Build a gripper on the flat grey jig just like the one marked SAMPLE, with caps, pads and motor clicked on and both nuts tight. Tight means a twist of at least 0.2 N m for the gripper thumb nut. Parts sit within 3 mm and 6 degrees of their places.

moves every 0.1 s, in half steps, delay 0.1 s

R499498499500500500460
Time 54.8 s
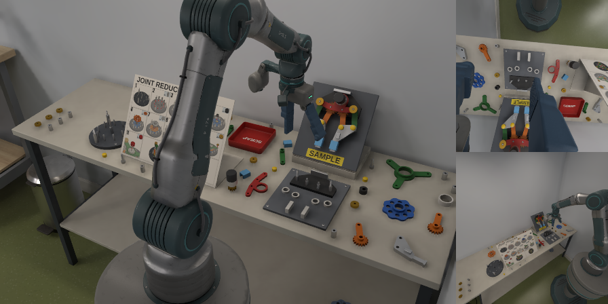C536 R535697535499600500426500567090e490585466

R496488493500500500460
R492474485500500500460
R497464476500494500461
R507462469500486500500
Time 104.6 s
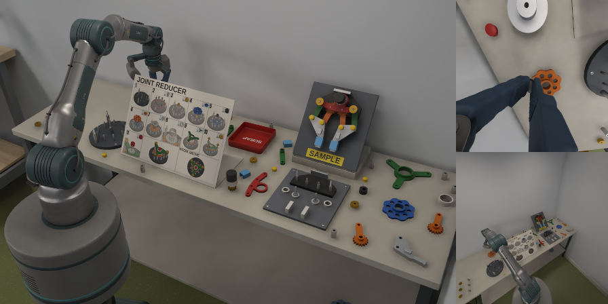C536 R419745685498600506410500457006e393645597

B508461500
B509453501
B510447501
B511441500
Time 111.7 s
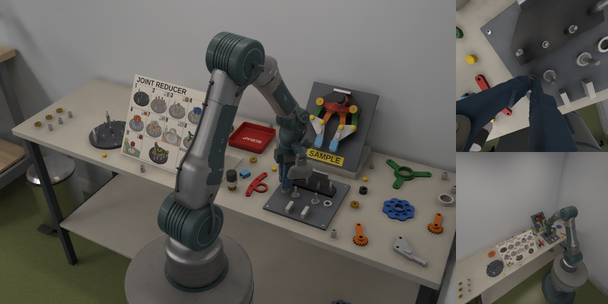C536 R534759549494600498524500403006e498623503

hold
hold
hold
hold
R498502499
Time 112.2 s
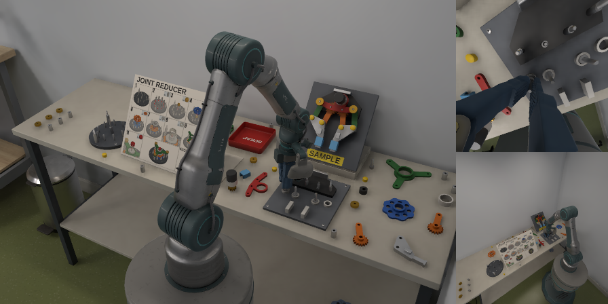C536 R534759548494600498525500403006e498622502

R498506499
R498508499
R501506498
R501506498
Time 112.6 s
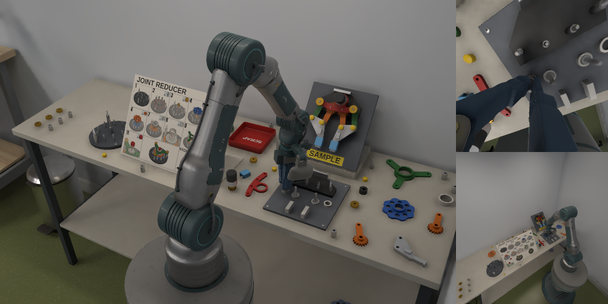C536 R534761548494600498525500403006e499623503

R498506499
hold
R498502499
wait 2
R498498499
hold
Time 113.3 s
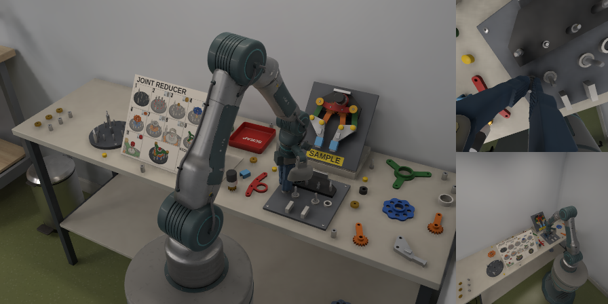C536 R534761548494600498525500403006e499623504

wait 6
R499498498500500500510
R499500498500500500508
hold
R500500500502500499500
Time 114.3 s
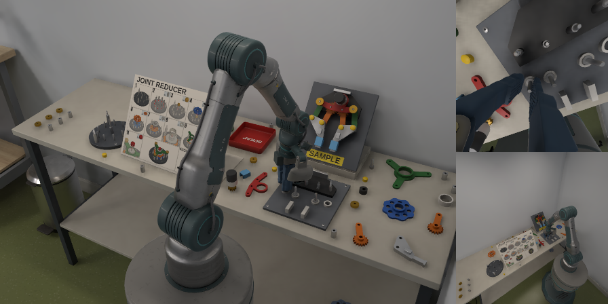C536 R534761548494600498525500403016e499623504

hold
R499498496
hold
R499498496
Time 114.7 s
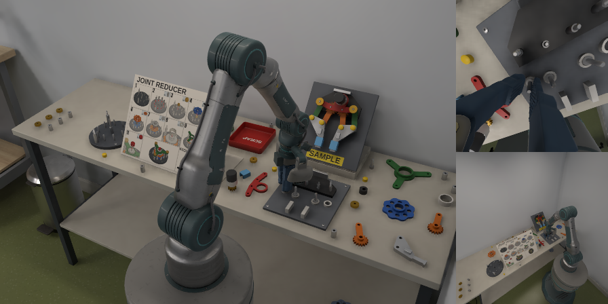C536 R535762548494600499525500403014e499623503

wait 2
R499496498
R499480498
R499460498
R501432498
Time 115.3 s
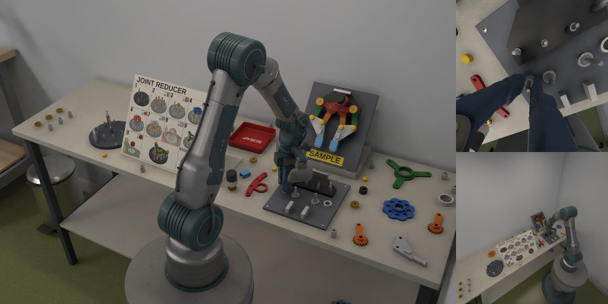C536 R535761548494600499525500403014e498623503

R501412498
R501388498
R501372498498502501500
R506362500498506501500
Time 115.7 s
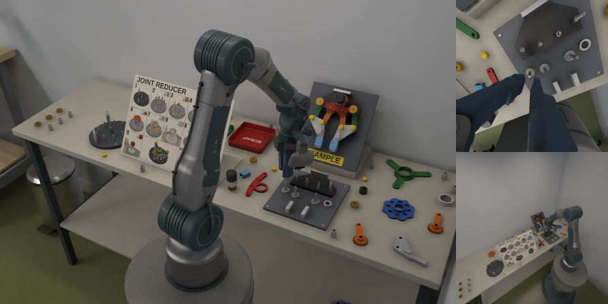C536 R535744548495600499525501403014e491617494

R514364504499508502503
R523378508499514504500
R532398512499520504500
R543432517499526506500
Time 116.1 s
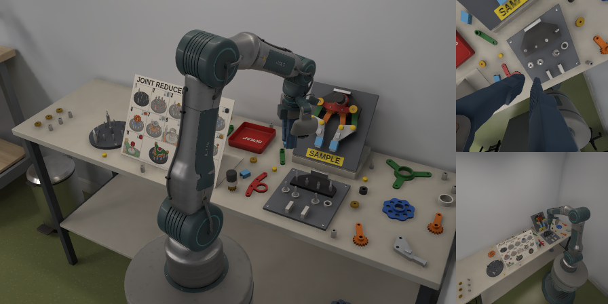C536 R537717549494600499519501402017e484613485

R555464521499532506500
R575488529499540508500
R594496535500544508500
R611500539500544508500
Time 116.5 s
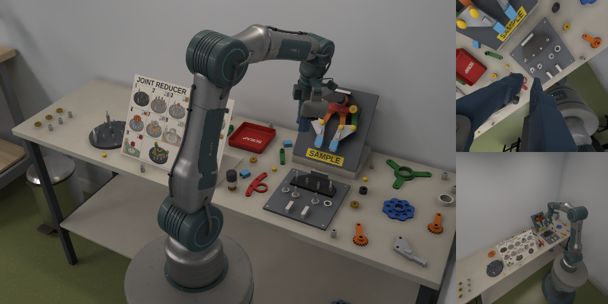C536 R551707554489599501493500400017e495618492

R621500543503544506500
R626500546503542504500
R627498547503536503500
R623500548503530503500
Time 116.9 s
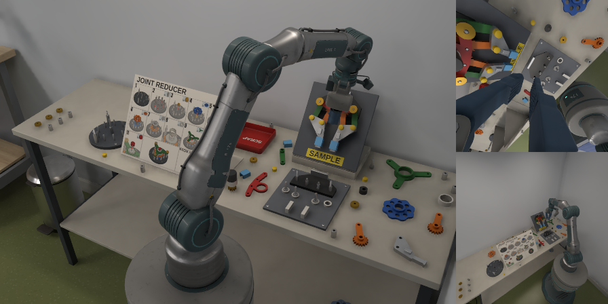C536 R577707563485599505464499407017e515631503

R616500544503526503500
R600502536503516501500
R580506530502508499500
R560526524
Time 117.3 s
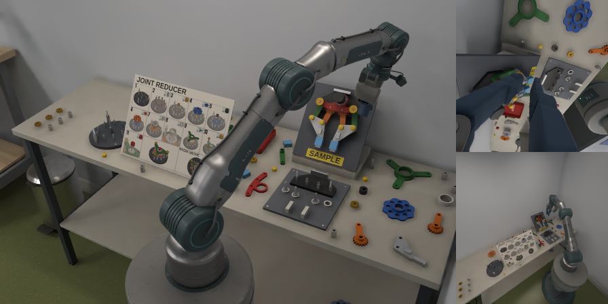C536 R598707571483598508450499413017e530647511

R546552520
R536586514
R525612511
R513626506
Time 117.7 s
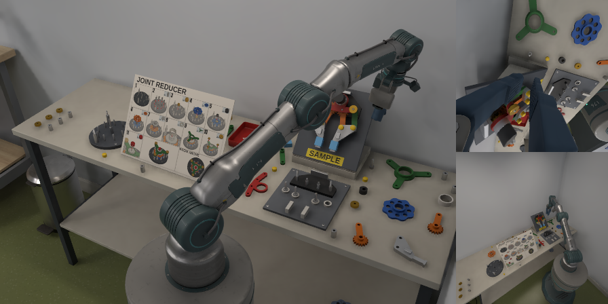C536 R609717575484598509449499414017e541665516

R506626503
R501610502
R498590501
R497562502
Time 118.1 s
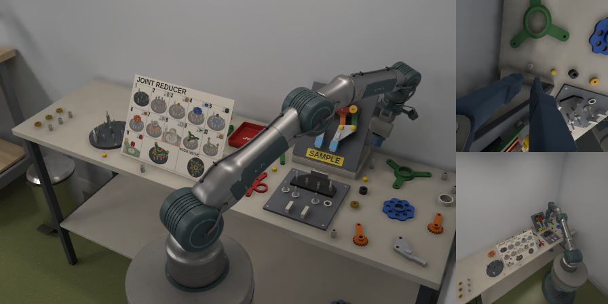C536 R611743576483598509449499414017e543670517

R497542499
R497520499
hold
hold
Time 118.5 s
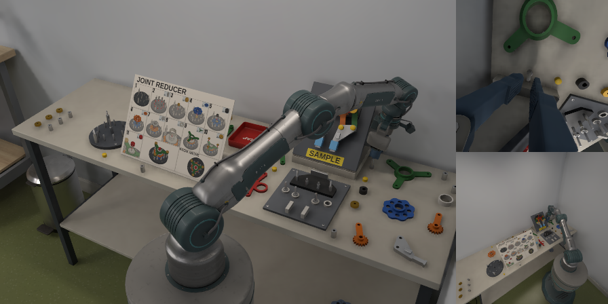C536 R611753577484598509449500414017e544672518

hold
hold
R496496500
R493496500
hold
